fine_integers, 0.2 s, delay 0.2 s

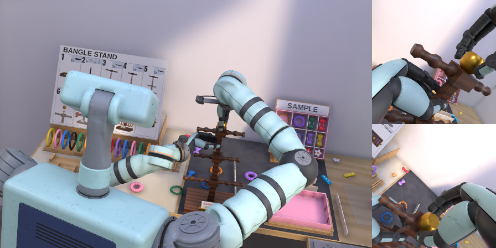R 607 -98 1061, 0 0 -100, 97 23 0, 34, tips 12 16 104, 18 63 105, 4 63 105. L 605 -95 991, 44 -89 -11, -90 -44 -1, 7, tips 12 -28 104, 18 -47 105, 2 -48 105. Base. Camera -542 -430 1801, 79 31 -53, 41 -91 9
60698,-9779,106077,19533,24576,-65,3417,1235,1589,10424,1804,6272,10537,378,6259,10518,60513,-9497,99100,16331,-10250,14757,691,1183,-2778,10373,1774,-4699,10462,172,-4759,10455,0,0,0

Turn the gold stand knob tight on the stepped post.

60774,-10058,106080,14750,27782,-32,2463,1235,1989,10424,1804,5772,10537,378,5759,10518,60590,-9616,98973,16357,-10264,14767,0,1337,-6373,8279,1586,-2083,8810,456,-3244,9549,-13,-22,-2
